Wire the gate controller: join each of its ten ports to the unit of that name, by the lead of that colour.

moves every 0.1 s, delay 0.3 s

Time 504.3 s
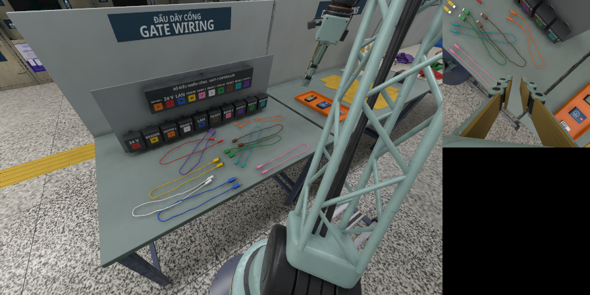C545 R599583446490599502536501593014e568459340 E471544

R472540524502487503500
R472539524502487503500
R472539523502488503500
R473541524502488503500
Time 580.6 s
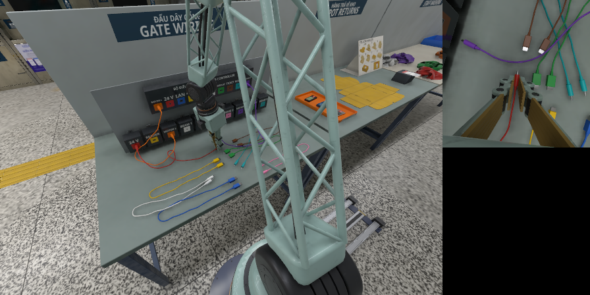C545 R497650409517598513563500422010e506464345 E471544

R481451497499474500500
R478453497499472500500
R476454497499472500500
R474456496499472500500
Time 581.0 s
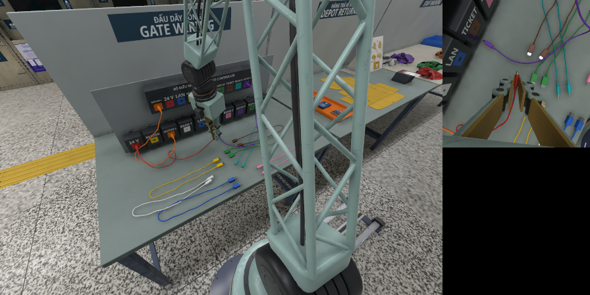C545 R493631408513598517577501436010e512454329 E471544

R472457496499471501500
R470459496499471501500
R468460496499472501500
R466463495499472501500
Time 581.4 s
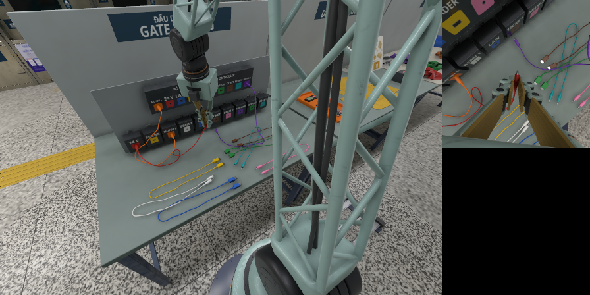C545 R483610407506598521597499474010e517447312 E471544

R464468495499471501500
R459481498499473501500
R456497503499476501500
R464513514500485501500
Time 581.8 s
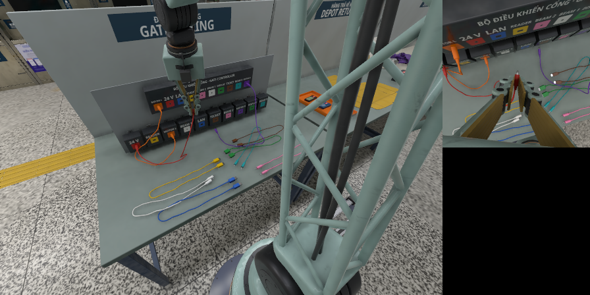C545 R469593405498598521599499517010e520444302 E471544

R476519522500494502500
R485517522
R491510517
R496504509
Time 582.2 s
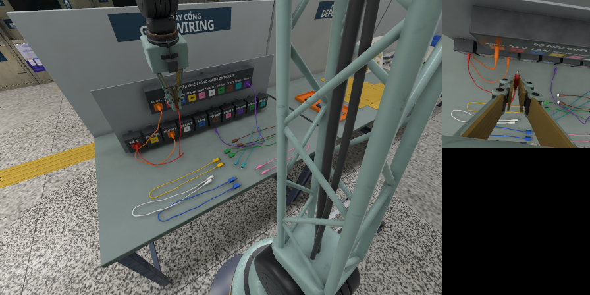C545 R453589406492598518588498548010e515446306 E471544

hold
hold
hold
R499501502
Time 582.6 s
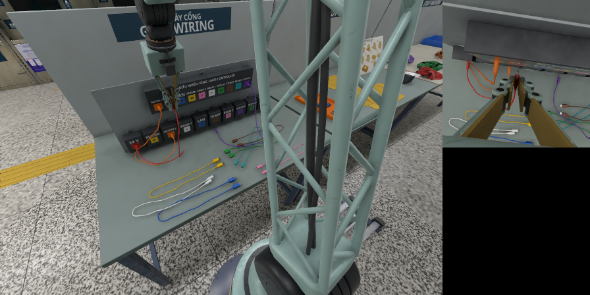C545 R448594413490598518587500549010e510449314 E471544

R497501505500499500500
R496501507
R497500506
R497500506
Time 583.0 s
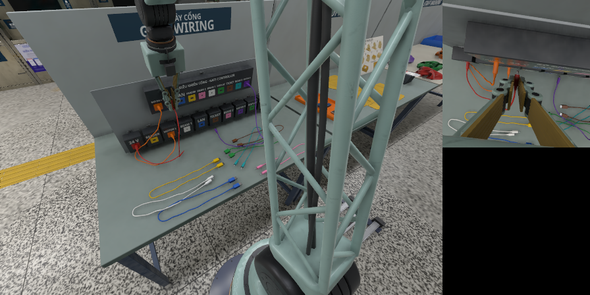C545 R448594414490598518587500549010e510449314 E471544

R497501506501500501500
R496501506
R496500507
R495501509502500501500
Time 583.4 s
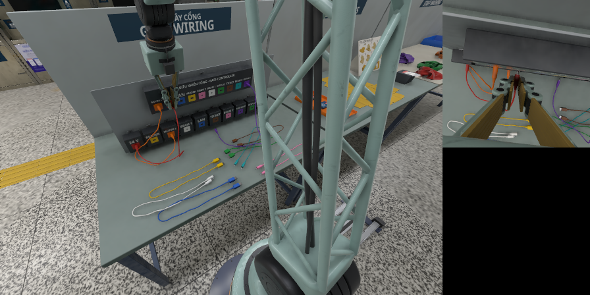C545 R446594416490598518587500550010e509450316 E471544

R494501510
R494500509
hold
hold
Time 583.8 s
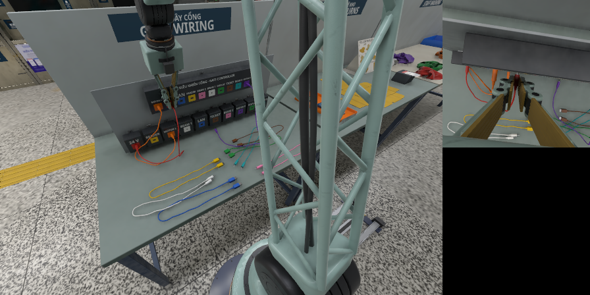C545 R446594418490598518587500550010e508450318 E471544

R498500504
R499500501502500501510
hold
hold
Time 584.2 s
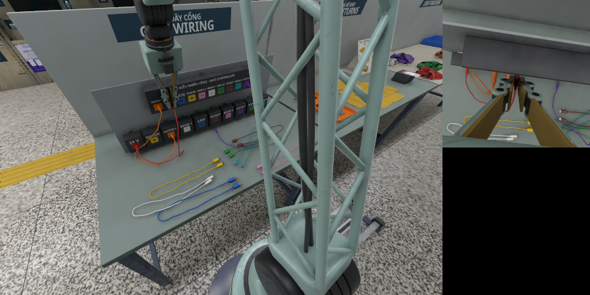C545 R445594419490598518587500550010e508451318 E471544

hold
R501498499
R503491496
R507483495
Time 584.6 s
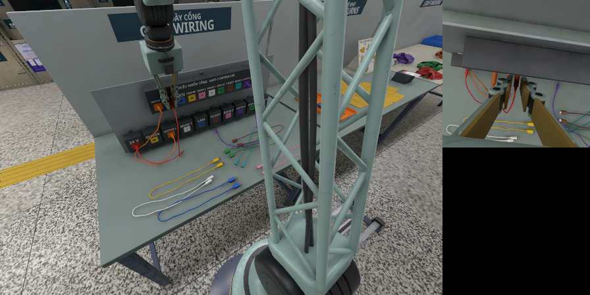C545 R445594419489598519587500550021e508450317 E471544

R520481500500501500500
R532487509500502500500
R538503516501503501500
R537521520501504501500
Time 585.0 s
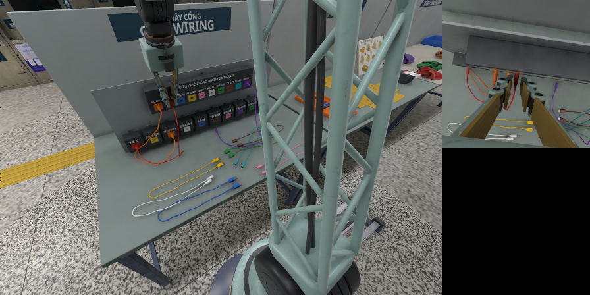C545 R446590417489597520587500550021e510449314 E471544

R534533520501504500500
R531537519502504499500
R530539517502504499500
R529540516502504499500
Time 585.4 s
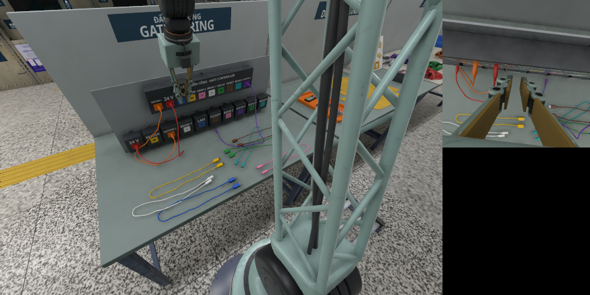C545 R461591423488597521589501546021e516448315 E471544

R529541516502504500500
R529541516502504500500
R529540516502504499500
R528540515502503499500
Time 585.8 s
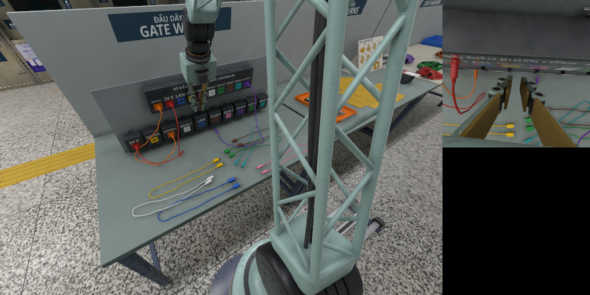C545 R475608431488597523591501541021e517452326 E471544

R525535514502503499500
R521529512502503499500
R515522508
R511515506501502499500
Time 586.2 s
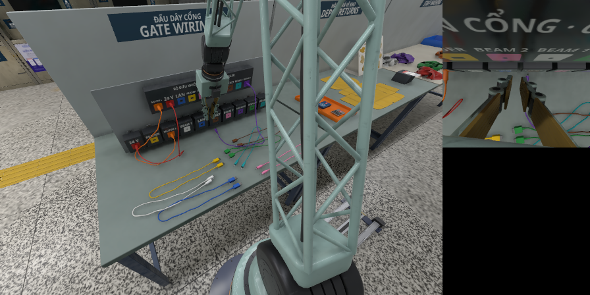C545 R487625438489596525593501537021e519458339 E471544

R505508503
hold
R500499500501500500500
R500500500
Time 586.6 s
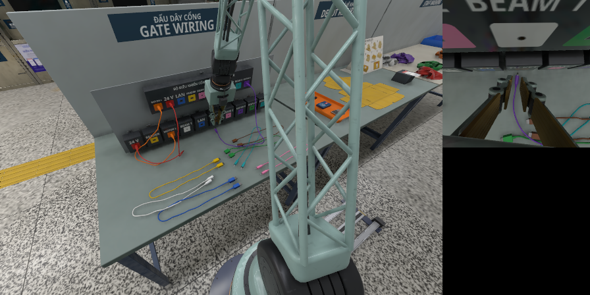C545 R494635442490596527594501534021e520462348 E471544

hold
R500502500
R500511500
R500521500500499500500
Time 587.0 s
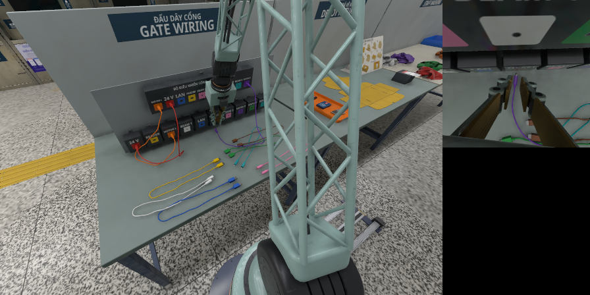C545 R495636442490596528594500534021e520462348 E471544

R499528500
R500528500
R500522500
R501515500
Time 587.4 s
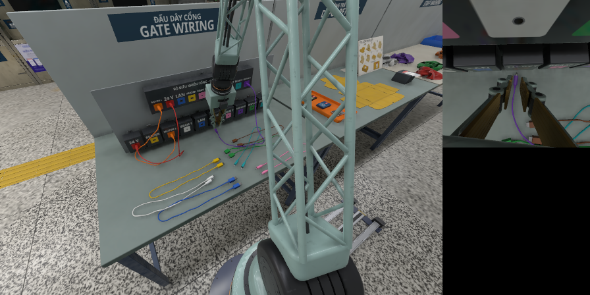C545 R495640442490596527594500534021e520464351 E471544

R500508499
hold
R500501500
hold
